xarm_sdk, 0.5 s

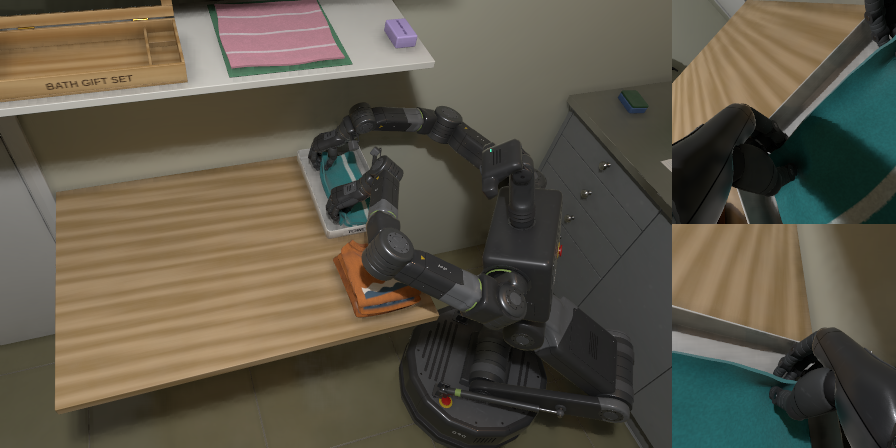R 719 -133 33, -2 4 -100, 96 28 0, 9, tips 16 35 124, 21 60 126, 4 59 125, -13 59 122, -28 60 109. L 598 16 32, 1 -5 -100, -92 -39 1, 10, tips 14 -35 124, 21 -60 126, 4 -60 125, -12 -59 122, -28 -60 109. Base. Camera 342 1040 1244, 16 -62 -77, -93 -36 9
right.set_servo_cartesian([719.3, -132.5, 33.4, -179.8, -2.7, 106.5])
right.set_gripper_position(83)
right.move_thumb(16.2, 35.4, 124.1)
right.move_index(21.3, 60.1, 125.6)
right.move_middle(4.0, 59.4, 125.4)
right.move_ring(-12.7, 59.0, 121.6)
right.move_little(-28.1, 60.4, 109.3)
left.set_servo_cartesian([598.3, 16.2, 32.3, 179.6, -2.7, -66.9])
left.set_gripper_position(85)
left.move_thumb(14.4, -35.3, 124.0)
left.move_index(21.3, -60.1, 125.8)
left.move_middle(3.8, -59.8, 125.3)
left.move_ring(-12.2, -59.4, 121.7)
left.move_little(-27.8, -60.5, 109.1)
base.move(0.0, 0.0, 0.0)

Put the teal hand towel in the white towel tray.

right.set_servo_cartesian([722.6, -128.9, 34.8, -179.8, -2.8, 106.5])
right.set_gripper_position(249)
right.move_thumb(13.1, 22.0, 124.3)
right.move_index(20.6, 65.5, 125.1)
right.move_middle(3.9, 66.1, 125.8)
right.move_ring(-12.7, 66.7, 121.6)
right.move_little(-27.6, 67.9, 109.3)
left.set_servo_cartesian([603.1, 19.7, 33.7, 179.7, -2.7, -66.9])
left.set_gripper_position(243)
left.move_thumb(15.3, -22.5, 124.0)
left.move_index(21.5, -66.0, 124.9)
left.move_middle(3.8, -66.0, 125.2)
left.move_ring(-12.3, -66.7, 121.7)
left.move_little(-27.9, -68.7, 109.2)
base.move(-0.1, 0.1, 0.0)
